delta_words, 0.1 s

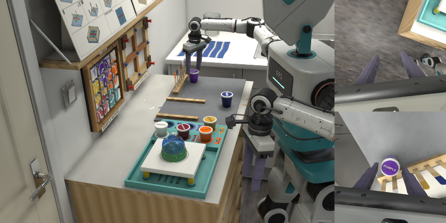R 92 873 2041, -6 100 7, -74 0 -68, 69. L 207 776 971, -10 100 -2, -17 0 98, 64. Base. Camera 953, -3 48 88, 100 6 0

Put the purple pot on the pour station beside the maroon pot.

R down 11 tipaway 0 L right 0 B500500500
